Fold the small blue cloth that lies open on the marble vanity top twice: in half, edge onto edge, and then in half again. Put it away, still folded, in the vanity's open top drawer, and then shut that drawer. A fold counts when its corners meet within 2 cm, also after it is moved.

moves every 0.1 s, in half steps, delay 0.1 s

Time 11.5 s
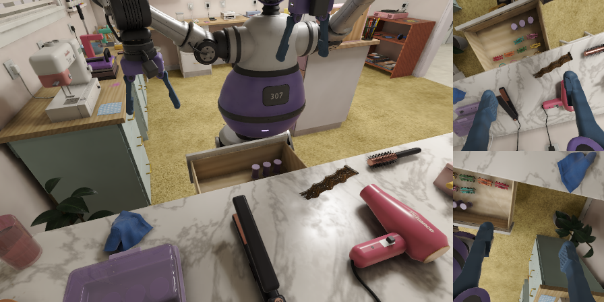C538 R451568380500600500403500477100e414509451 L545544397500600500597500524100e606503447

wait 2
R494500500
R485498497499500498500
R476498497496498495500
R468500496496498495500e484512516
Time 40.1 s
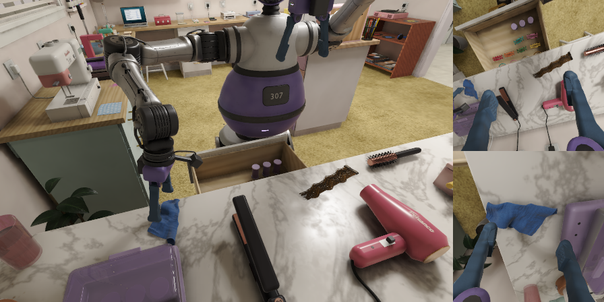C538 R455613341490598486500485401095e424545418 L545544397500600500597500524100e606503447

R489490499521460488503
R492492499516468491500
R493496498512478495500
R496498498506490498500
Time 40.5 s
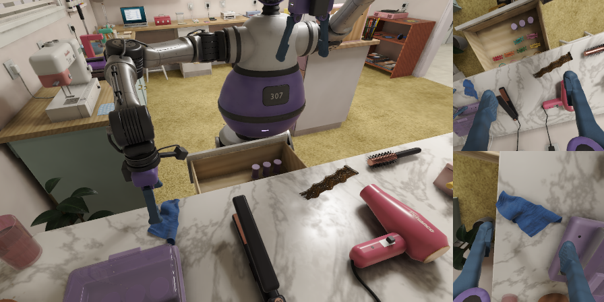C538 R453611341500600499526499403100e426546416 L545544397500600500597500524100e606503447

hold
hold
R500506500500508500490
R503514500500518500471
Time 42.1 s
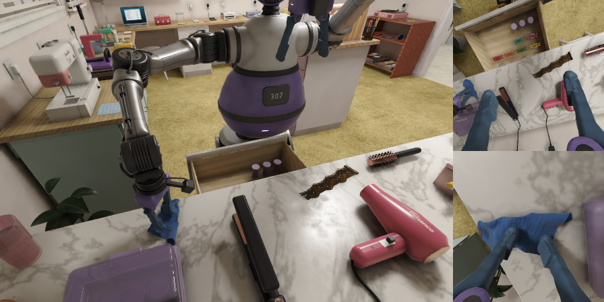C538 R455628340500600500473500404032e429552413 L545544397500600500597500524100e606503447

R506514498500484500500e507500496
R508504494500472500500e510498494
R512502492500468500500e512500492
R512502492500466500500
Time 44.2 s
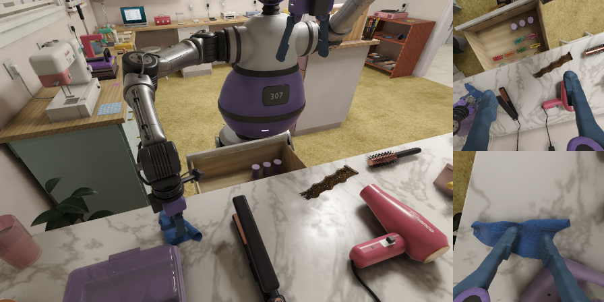C538 R465627336500600501549500413032e437553408 L545544397500600500597500524100e606503447

R500486497500540500509
R500494497500548500500e503490500
R502494499500550500505
R502492499500550500500
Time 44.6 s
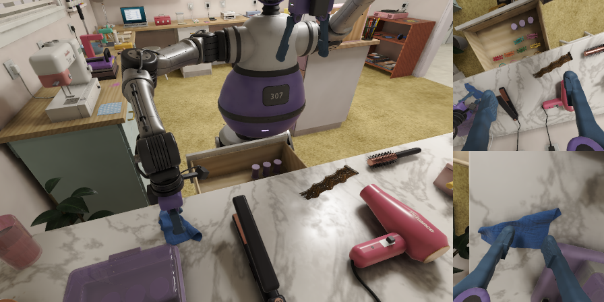C538 R466623335500600500525500403043e437551408 L545544397500600500597500524100e606503447

R500494497500550500505
R500494497500550500500
R502494499500550500505
R500494497500550500500e506492495
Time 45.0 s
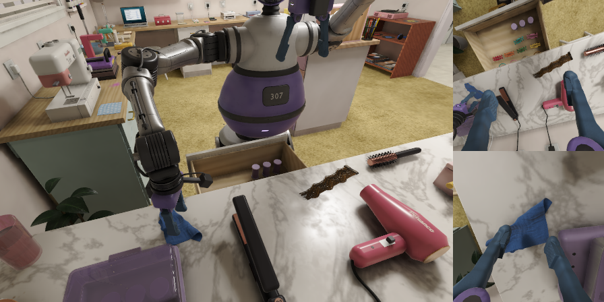C538 R466621335500600500482500402057e438550408 L545544397500600500597500524100e606503447

R500496497500550500505
R502494496500550500500
R500494497500550500505
R500494497500550500500
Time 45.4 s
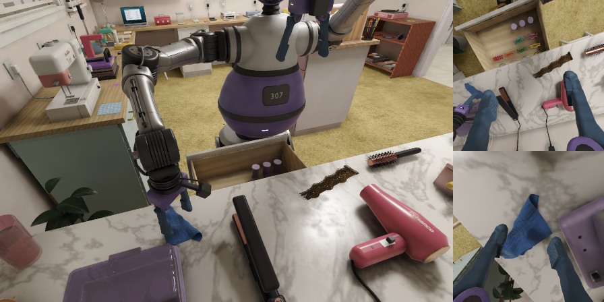C538 R466620334500600500450500413063e439549408 L545544397500600500597500524100e606503447

R500494497500550500506
R502494496500550500500e506494498
R502496496500550500504
R502496499500548500500
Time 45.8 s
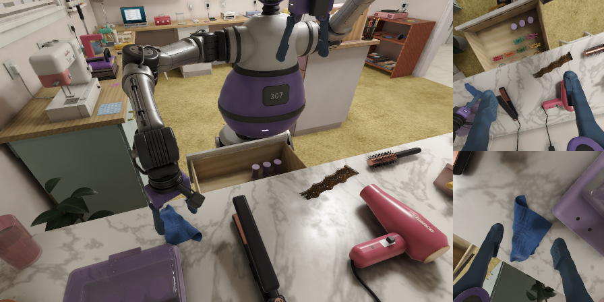C538 R466619333500600500421500438074e439548408 L545544397500600500597500524100e606503447

R502496499500544500500
R500496497500532500500e504494499
R502496499500522500500
R500498500500512500500
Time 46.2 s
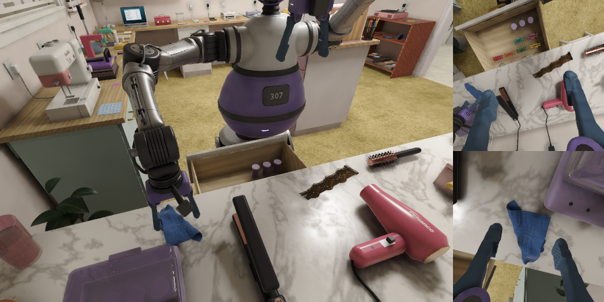C538 R466618333500600500406500466078e440548407 L545544397500600500597500524100e606503447

R500500500500504500503
hold
R500500500
hold
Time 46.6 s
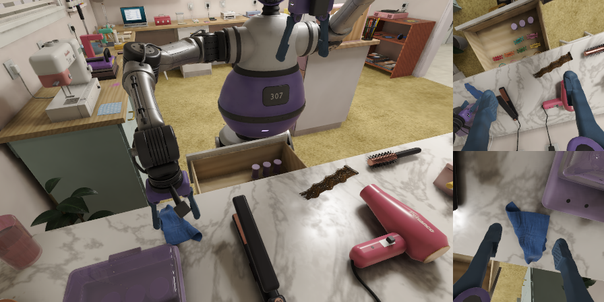C538 R467618333500600500404500472081e440547407 L545544397500600500597500524100e606503447

hold
hold
R498516491500504500474
R495532481500508500460
R493540480500508500460
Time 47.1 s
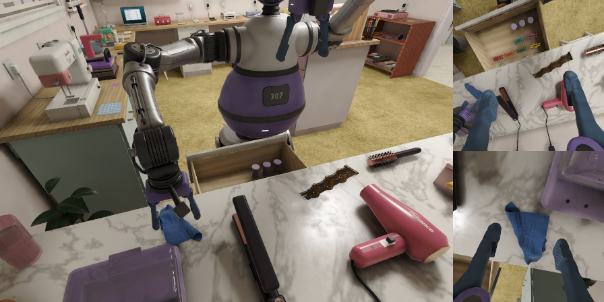C538 R466619332500600500404500473081e441548407 L545544397500600500597500524100e606503447

R496538483500508500460
R495534488500506500483
R499530493
R499528498
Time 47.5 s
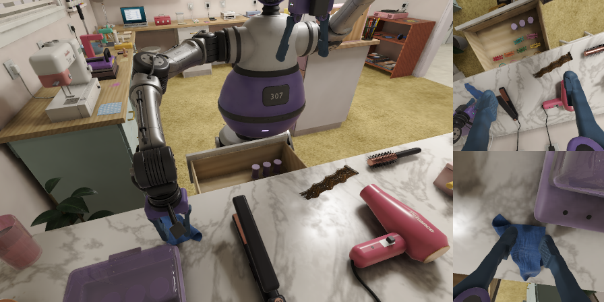C538 R465627328500600500402500478029e446554404 L545544397500600500597500524100e606503447

R500524500500500500493
R504514499
R507508499500500500492
R508508504
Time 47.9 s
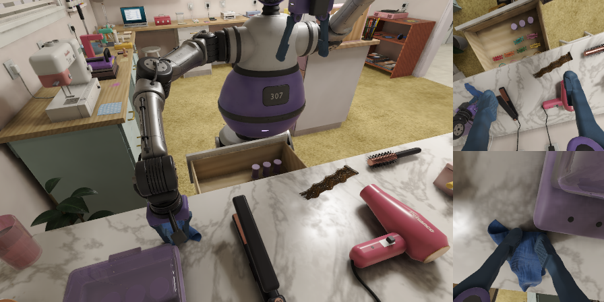C538 R465631328501600500402501478022e447557404 L545544397500600500597500524100e606503447

R505508506498500501494
R508508504e502494499 Le499500498
R508508501501500502495
R510508502
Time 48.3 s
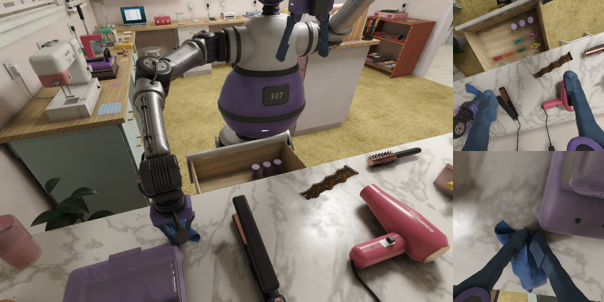C538 R467631329500600499402500479007e447556404 L545544397500600500597500524100e606503447

R507508505
hold
R503506500
R504492502
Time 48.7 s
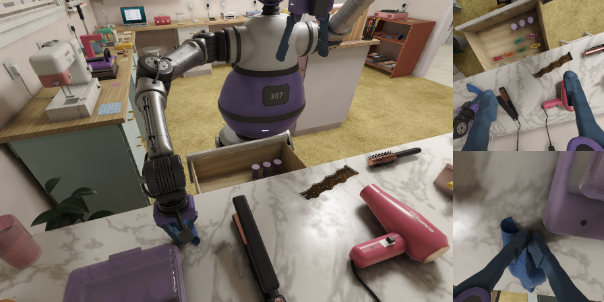C538 R468632329500600500402500479002e448555404 L545544397500600500597500524100e606503447

R505480503500498500500
R504480502500494500500
R504488502500490500500
R506496500500488500500
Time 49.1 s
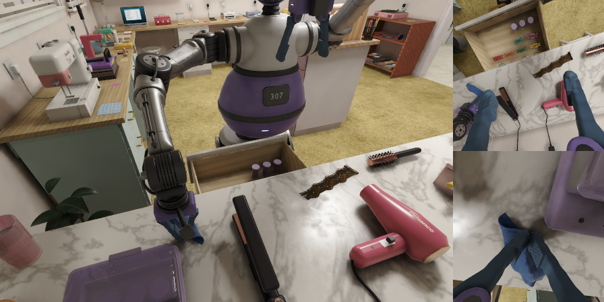C538 R469629329500600500403500476002e447554404 L545544397500600500597500524100e606503447

R504500502500486500500
R504500502500486500500
R503500500500488500500
R503500500500488500500
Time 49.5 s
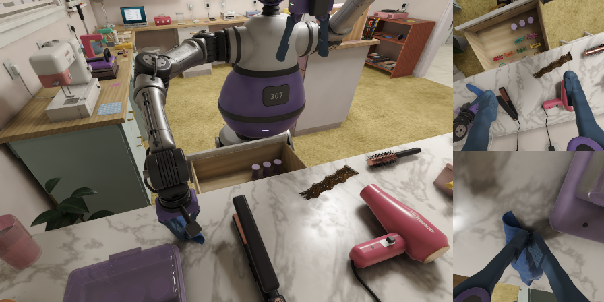C538 R470628329500600500406500466002e447554404 L545544397500600500597500524100e606503447

R501500502500486500500
R501500502500486500500
R504500502500486500500
R506500500500486500500
